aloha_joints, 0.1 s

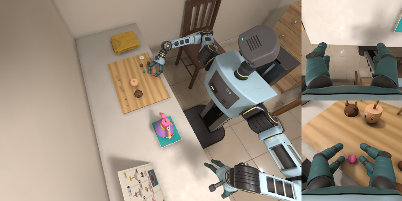R joints 113 136 -120 126 -72 51 -143, 357 -403 36, 66 43 -62, 55 -84 0, 37, tips 19 -27 131, 19 27 131, -19 27 131, -19 -26 132. L joints 123 80 -95 113 -74 113 -54, 377 361 211, 0 0 -100, 0 -100 0, 112, tips 19 66 131, 19 -66 131, -19 -66 131, -19 66 131. Torso joints 581. Base. Camera 635 244 945, -16 -43 -89, -92 39 -2
[2.144, 1.397, -1.662, 1.967, -1.283, 1.965, -0.947, 1.00, 0.019, 0.066, 0.131, 0.019, -0.066, 0.131, -0.019, -0.066, 0.131, -0.019, 0.066, 0.131, 1.978, 2.369, -2.096, 2.200, -1.259, 0.897, -2.491, 0.33, 0.019, -0.027, 0.131, 0.019, 0.027, 0.131, -0.019, 0.027, 0.131, -0.019, -0.026, 0.132, 0.581, 0.000, 0.000, 0.000]

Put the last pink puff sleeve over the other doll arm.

[2.143, 1.396, -1.663, 1.967, -1.283, 1.965, -0.947, 1.00, 0.019, 0.066, 0.131, 0.019, -0.066, 0.131, -0.019, -0.066, 0.131, -0.019, 0.066, 0.131, 1.978, 2.366, -2.100, 2.198, -1.261, 0.895, -2.490, 0.28, 0.019, -0.021, 0.131, 0.019, 0.021, 0.131, -0.019, 0.021, 0.131, -0.019, -0.020, 0.132, 0.581, 0.000, 0.000, 0.000]
